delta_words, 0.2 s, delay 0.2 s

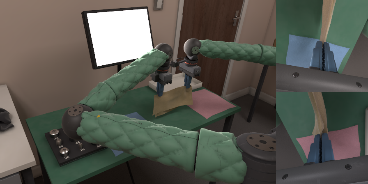R 280 569 1131, 0 100 0, -53 0 85, 3. L 127 569 1036, 0 100 0, 53 0 -85, 2. Base. Camera 727, 2 48 88, 100 -4 0

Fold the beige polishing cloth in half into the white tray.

R up 1 near 1 close 3 L up 1 near 1 close 2 B507500500
